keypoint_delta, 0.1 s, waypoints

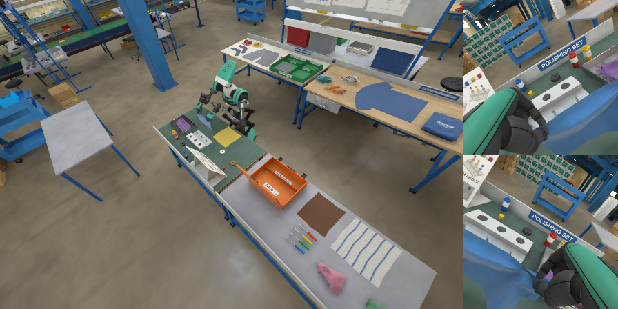R -560 1477 1861, -3 96 -27, -71 -21 -67, 0, tips 16 46 122, 16 62 124, 6 45 62, -10 43 56, -22 42 51. L -435 1472 1709, -27 96 0, 76 21 61, 0, tips 16 -44 122, 16 -58 124, 7 -45 62, -10 -43 56, -22 -42 51. Base. Camera 1656, -9 78 62, 99 12 0

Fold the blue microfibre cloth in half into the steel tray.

R496498495497499500497499500t500501499i501498500m500500501r500499500l501499501 L497497497498499498498499498t502489495i503514494m500500500r500500500l501501500 B500501500
